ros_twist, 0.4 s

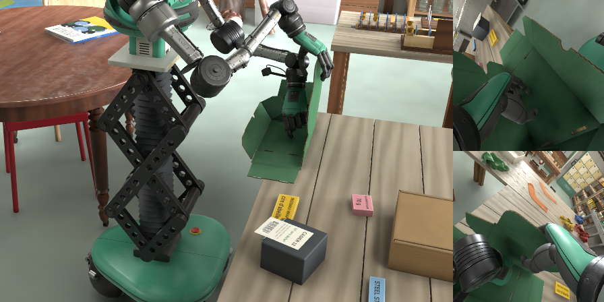R 485 -4 1029, 0 -1 -100, 100 -4 0, 39, tips 16 28 123, 21 79 125, 4 83 125, -12 84 122, -28 93 107. L 440 11 823, 17 16 -97, 5 98 17, 25, tips 15 -19 124, 15 -75 125, 6 -43 74, -10 -40 66, -21 -39 60. Base. Camera 608 -1784 1710, -18 86 -48, 97 23 3

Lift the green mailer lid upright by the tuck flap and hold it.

right_twist: {linear: {x: 0.013, y: -0.001, z: -0.032}, angular: {x: 0.00, y: 0.00, z: 0.00}}
right_gripper: {position: 0.032}
right_thumb: {thumb_x: 0.000, thumb_y: -0.008, thumb_z: 0.003}
right_index: {index_x: 0.000, index_y: -0.005, index_z: 0.000}
right_middle: {middle_x: 0.000, middle_y: -0.012, middle_z: 0.001}
right_ring: {ring_x: 0.000, ring_y: -0.021, ring_z: 0.000}
right_little: {little_x: 0.000, little_y: -0.003, little_z: 0.001}
left_twist: {linear: {x: 0.000, y: 0.000, z: 0.000}, angular: {x: 0.00, y: 0.00, z: 0.00}}
left_gripper: {position: 0.036}
left_thumb: {thumb_x: 0.000, thumb_y: 0.000, thumb_z: 0.000}
left_index: {index_x: 0.000, index_y: 0.000, index_z: 0.000}
left_middle: {middle_x: 0.000, middle_y: 0.000, middle_z: 0.000}
left_ring: {ring_x: 0.000, ring_y: 0.000, ring_z: 0.000}
left_little: {little_x: 0.000, little_y: 0.000, little_z: 0.000}
cmd_vel: {linear: {x: 0.000, y: 0.000}, angular: {z: 0.000}}
